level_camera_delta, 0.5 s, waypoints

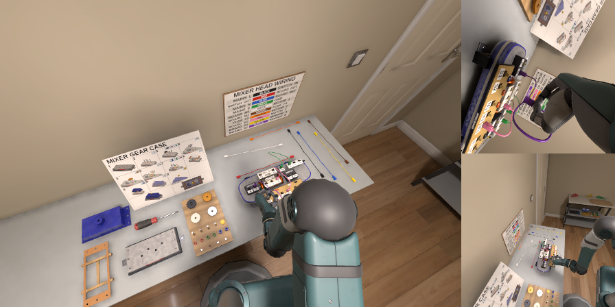R 177 751 279, 59 37 72, -78 2 63, 0, tips 17 41 107, 19 52 109, 6 45 62. Base. Head 82 58. Camera 930, 0 85 53, 100 0 0

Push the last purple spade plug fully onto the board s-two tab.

R500523501504498495500t502515490i503485489m500500501 E497500
